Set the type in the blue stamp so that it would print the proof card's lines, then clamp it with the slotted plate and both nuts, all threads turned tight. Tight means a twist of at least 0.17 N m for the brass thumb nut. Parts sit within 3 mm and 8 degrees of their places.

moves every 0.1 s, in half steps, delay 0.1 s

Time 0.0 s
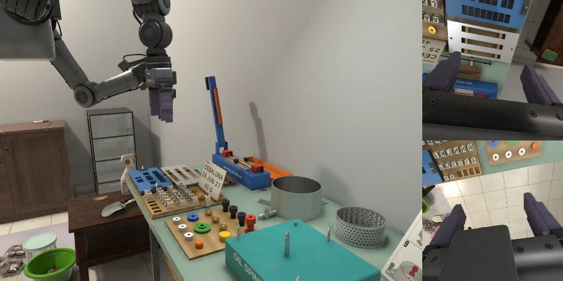C513 R466533458500600500543500410094e436419407 L454551556500600500457500590094e371525575

hold
B501498500
B502492500
B504484500
B507476500
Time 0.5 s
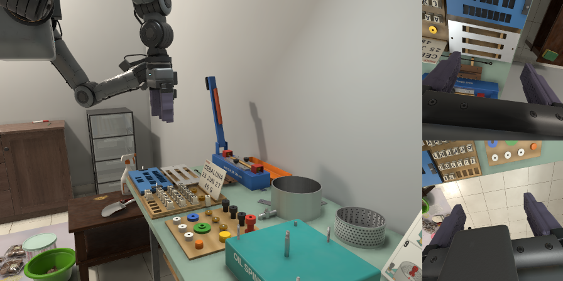C513 R468533457500600500543500410094e437419406 L456551555500600500457500590094e372525574

B509468500
B511461500
B513455500
B514449500
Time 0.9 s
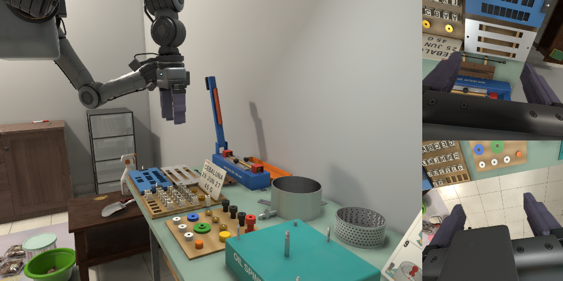C513 R478533445500600500543500410094e446419396 L466551543500600500457500591094e381525564

B516444501
B517441501
B517438500
B518435500
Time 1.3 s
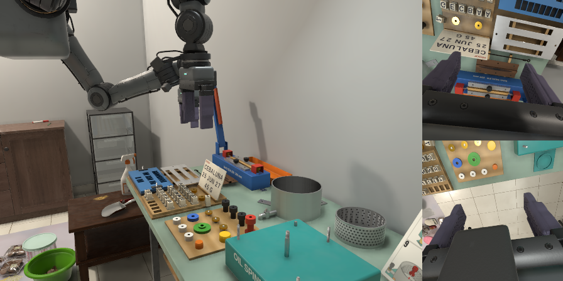C513 R496533425500600500543500410094e463419377 L483551523500600500457500590094e398525545

B519433500
B519433500
B518434500
B518436501
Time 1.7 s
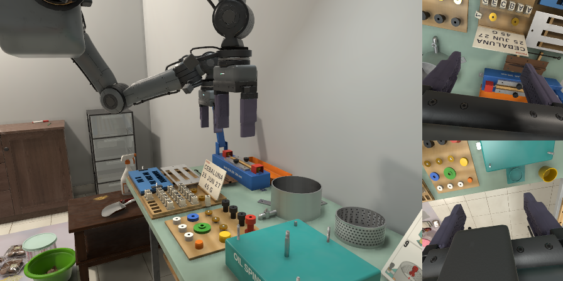C513 R516533402500600500543500410094e483419354 L503551500500600500457500590094e418525522

B517439501
B516443500
B515447500
B514451500
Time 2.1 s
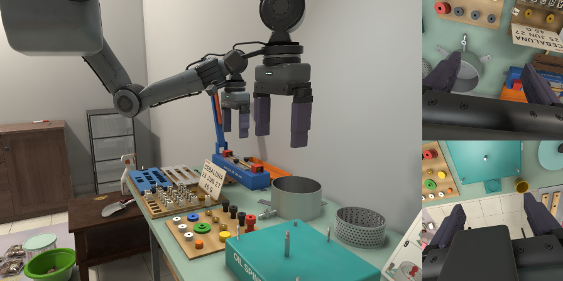C513 R534533381500600500543500410094e501419333 L521551479500600500457500590094e436525500

B512457500
B510464500
B508472500
B506479500
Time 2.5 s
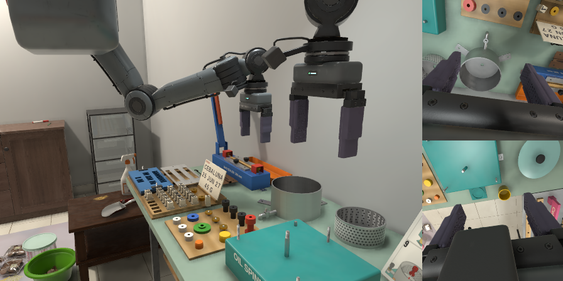C513 R546533367500600500543500410094e515419317 L534551465500600500457500590094e450525485

B504487500
B502494500
hold
hold
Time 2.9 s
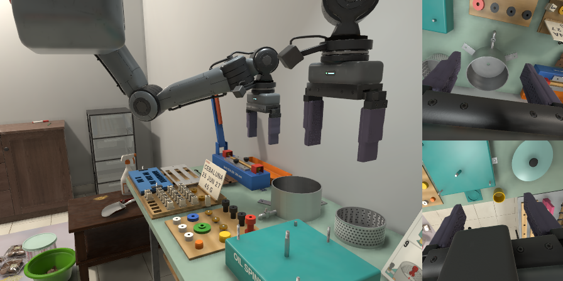C513 R550533363500600500543500410094e519419312 L537551461500600500457500590094e454525480

hold
hold
hold
R500494500e500494500 L500494500e500494500
R500480500e500480500 L500480500e500480500
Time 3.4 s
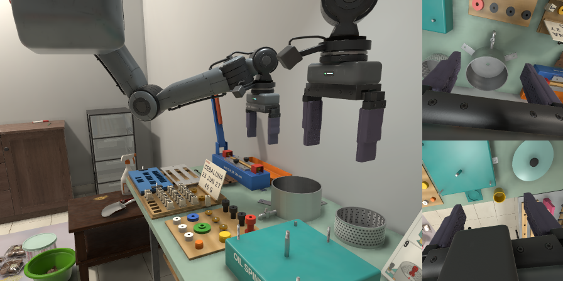C513 R550533363500600500543500410094e519419312 L537551461500600500457500590094e454525480

R500466500e500466500 L500466500e500466500
R500456500e498458498 L500456500e502458500
R500448500e495454497 L500448500e504456501
R500452500e498456498 L500452500e502458502
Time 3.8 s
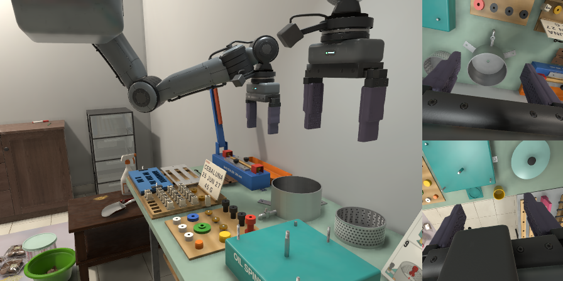C513 R550524363500600500543500410094e519412312 L537543461500600500457500590094e454518480

R502456500e500458500 L502456500e502458500
R500460500e500460500 L500460500e500460500
R500462500e500460500 L500462500e500460500
R500462500e500460500 L500462500e500460500
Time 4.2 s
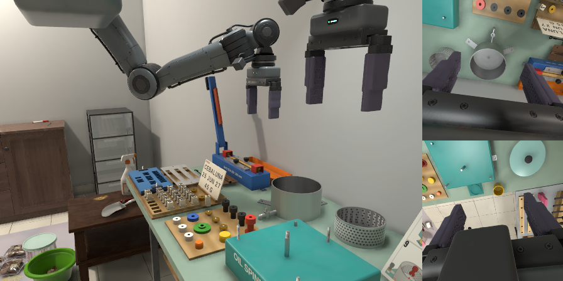C513 R550514363500600500543500410094e518400312 L537532461500600500457500590094e455507480

R500462500e500460500 L500462500e500460500
R500462500e500460500 L500460500e500460500
R500462500e502460500 L500462500e500460498
R500468500e505464503 L500470500e496460499
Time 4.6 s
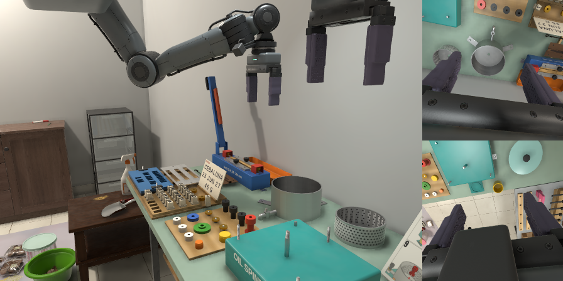C513 R550505363500600500543500410094e518391312 L537523461500600500457500590094e455498480

R500482500e507474503 L500482500e496472499
hold
hold
hold
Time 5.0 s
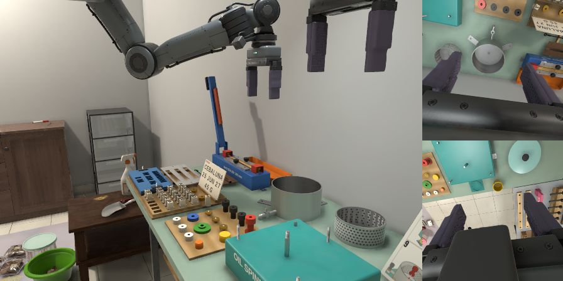C513 R550503363500600500543500410094e519388313 L537521461500600500457500590094e454494480

hold
hold
L482546512500500500460
L464592524500502500460
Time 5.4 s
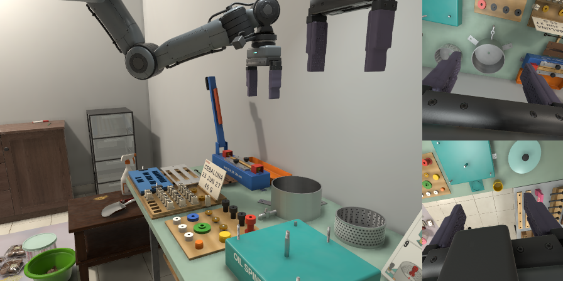C513 R550503363500600500543500410094e519388312 L537522461500600500457500590094e454494480

L449598531500508500460
L450576535500516500500
L447566538500528500460
L441562539500538500460
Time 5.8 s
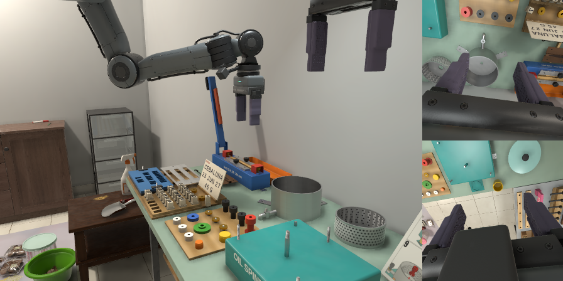C513 R550503363500600500543500410094e519388312 L526541469500600500466500594063e441501481

L437562542500542500500
L436560546500546500500
L432558547500548500500
L428556548502548500500
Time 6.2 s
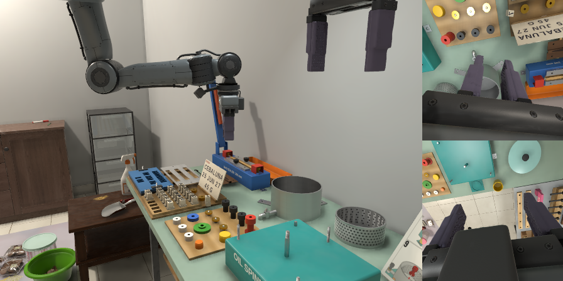C513 R550503363500600500543500410094e519388312 L512555478500600500499500600030e424505481

L426552548503550505500
L425550551503550514500
L425548551507548521500
L423546553511548524500
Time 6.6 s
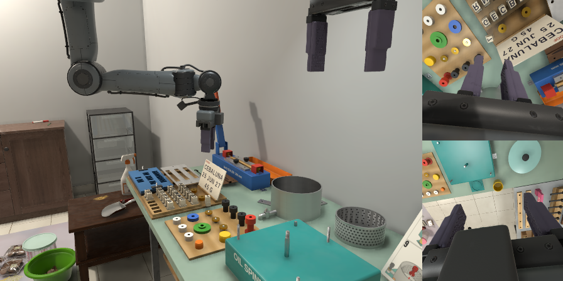C513 R550503363500600500543500410094e519388312 L496567489493600502536500593030e410506482

L425542553516548525500
L427540552517546523500
L433536551517544521500
L439532548518542519500
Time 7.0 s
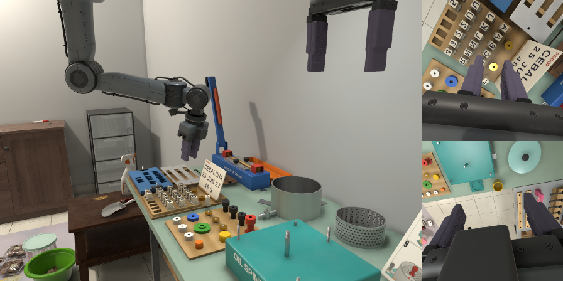C513 R550503363500600500543500410094e519388312 L479576501479596519567500574030e403504493

L446528544517538515500
L449526541517536513500
L455524536517532511500
L461520531514526507500
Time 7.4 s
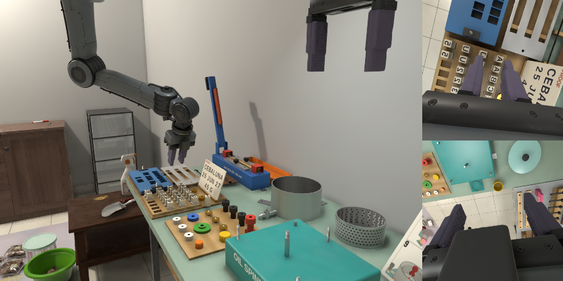C513 R550503363500600500543500410094e519388312 L467582510477589539586500551030e399500509

L477512517507516505500
L491504506
hold
hold
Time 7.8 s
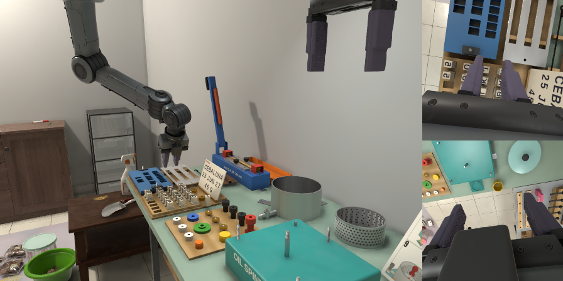C513 R550503363500600500543500410094e519388312 L463585514479587545591500542030e399496517

L510512500500500500497
L519530502
L530546506
L534556507
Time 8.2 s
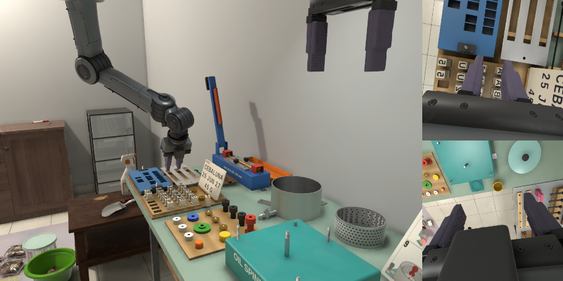C513 R550503363500600500543500410094e519388312 L466589514479586546591500542029e402497516

L532550506
L522536506
L509526504
L502518502
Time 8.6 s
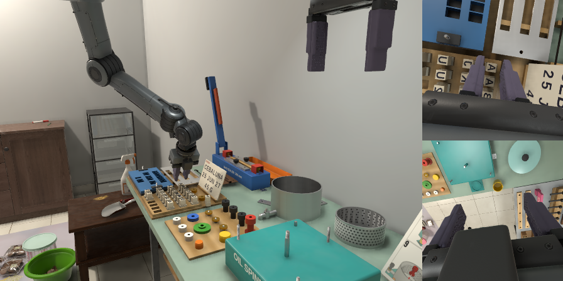C513 R550503363500600500543500410094e519388312 L472599516479586546591500542027e413499513

L500510498
hold
hold
L500500500500498500500
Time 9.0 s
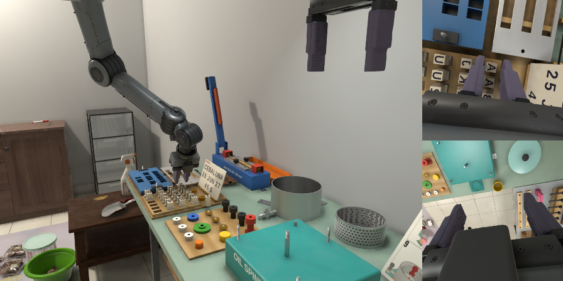C513 R550503363500600500543500410094e519388312 L472601515479587545591500542027e414499512

L500500500
hold
L500500500
L500510500
L500520500
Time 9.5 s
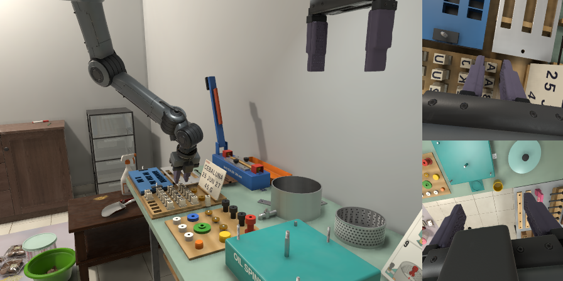C513 R550503363500600500543500410094e519388312 L472601515478587545590500543027e414499512

L502520500
L500516500
hold
hold
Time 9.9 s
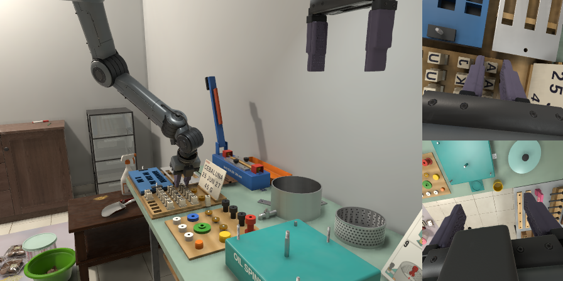C513 R550503363500600500543500410094e519388312 L472605515478586545590500543027e417500511

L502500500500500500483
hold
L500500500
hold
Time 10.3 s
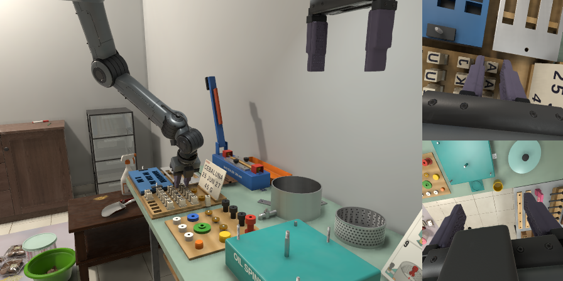C513 R550503363500600500543500410094e519388312 L472605515478586545590500543022e417500511

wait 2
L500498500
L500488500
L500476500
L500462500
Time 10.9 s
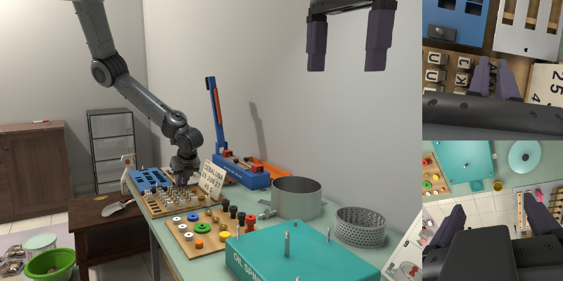C513 R550503363500600500543500410094e519388312 L472603515478587545590500543017e416499512

L497452503500500500504
L490452512
L481460526
L465474548
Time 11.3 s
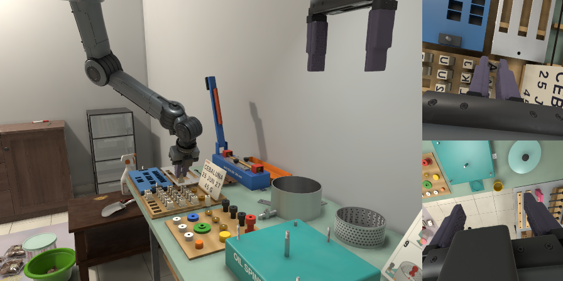C513 R550503363500600500543500410094e519388312 L471595516479587545590500543016e410498514

L451488568
L445498577
L445500577
L444500575
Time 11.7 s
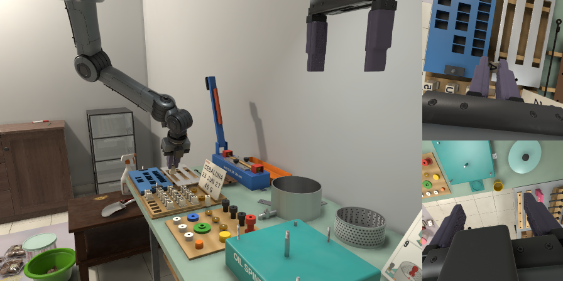C513 R550503363500600500543500410094e519388312 L461591530478587545590500543016e399495520

L444500575
L447500577
L446502575
L451506566
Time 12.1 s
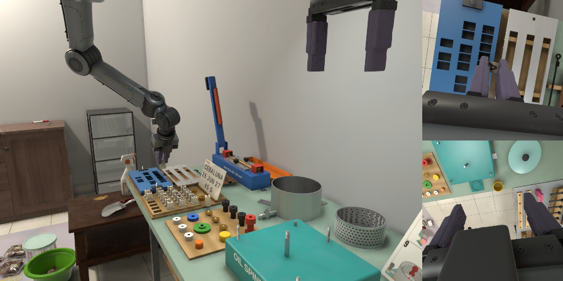C513 R550503363500600500543500410094e519388312 L449591547478587545590500543016e390489526

L460512553e480484512
L473522536e495494505
L484530522e509502502
L494528511
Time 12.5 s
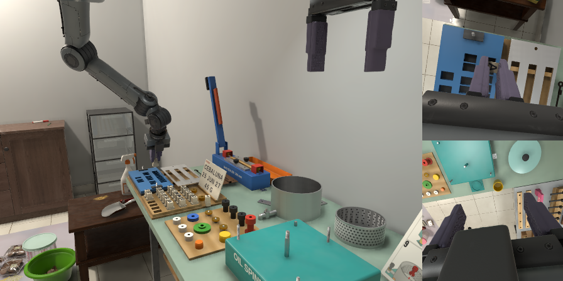C513 R550503363500600500543500410094e519388312 L440594559478587545590500543016e386486529

L497522505
L498512500
L500504500
hold
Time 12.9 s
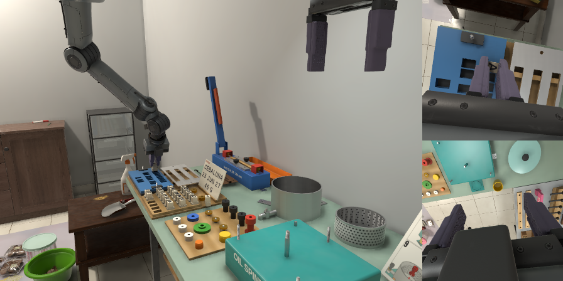C513 R550503363500600500543500410094e519388312 L439599560478587545590500543016e389487529

hold
hold
L500504500
L500508498
L500510498
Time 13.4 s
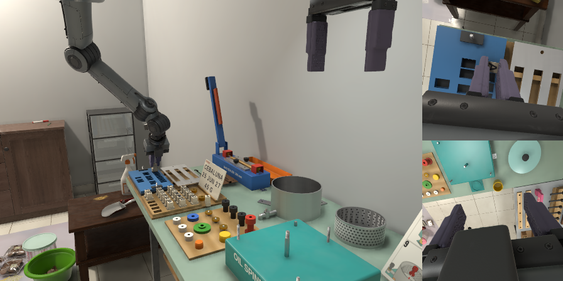C513 R550503363500600500543500410094e519388312 L439600560478587545590500543016e389487529

L500510500
L502508500
L502506500
L500506500
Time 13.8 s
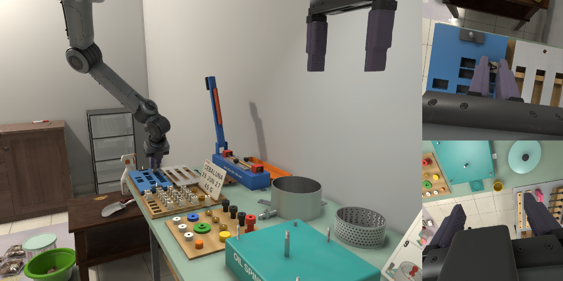C513 R550503363500600500543500410094e519388312 L439601560478587545590500543016e390488528

L500504500500500500511
hold
hold
hold
